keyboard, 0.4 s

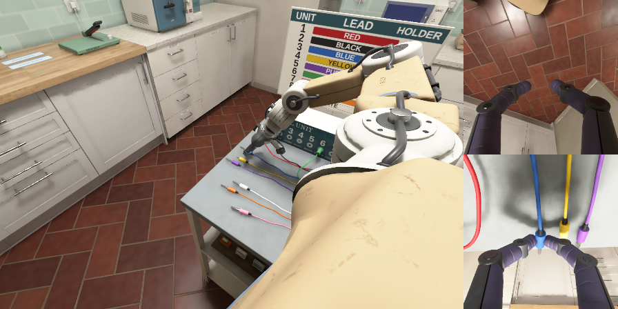R 68 556 593, -33 89 31, -68 0 -73, 6, tips 0 -12 145, 0 11 146. L -421 401 -148, -9 100 0, -8 0 -100, 25, tips 0 21 146, 0 -20 147. Base. Head -55 44. Camera 589, 0 70 72, 100 0 0

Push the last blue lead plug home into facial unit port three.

R> d12 r31 s5 e16 x6 thumb 0 -3 1 index 0 3 2
